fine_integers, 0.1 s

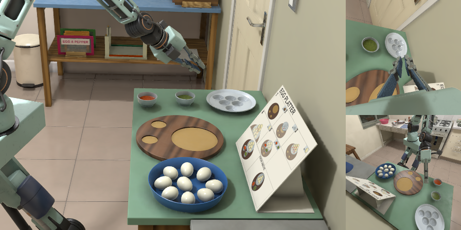R 476 528 201, 55 57 -61, 62 21 76, 10. Camera 764 -946 819, -21 85 -48, 96 26 5
47567,52756,20121,13530,22795,12745,1048

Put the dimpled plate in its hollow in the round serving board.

47980,55404,15621,10649,22590,13181,1049
